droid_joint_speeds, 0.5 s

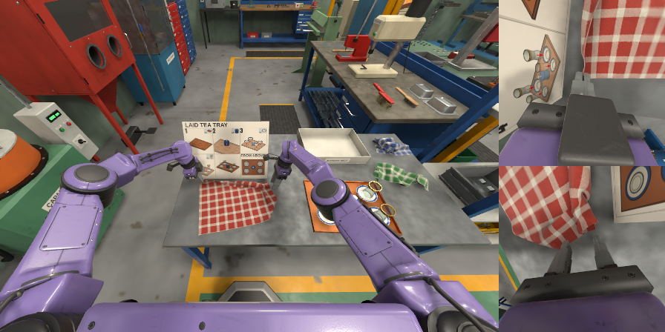R joints 74 0 54 13 112 94 -110, 603 -126 834, -25 26 -93, 97 1 -26, 42. L joints 88 29 54 55 -40 -66 -57, 617 252 849, 0 -17 -99, -100 -1 0, 2. Torso joints 829. Base. Head 0 50. Camera 127 1 1541, 64 0 -77, 0 -100 0

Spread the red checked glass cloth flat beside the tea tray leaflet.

[0.26, 0.29, 0.05, 0.68, -0.06, -0.27, 0.36, 0.55, 0.00, 0.00, 0.00, 0.00, 0.00, 0.00, 0.00, 1.00, 0.001, 0.000, 0.000, 0.000, 0.00, 0.00]
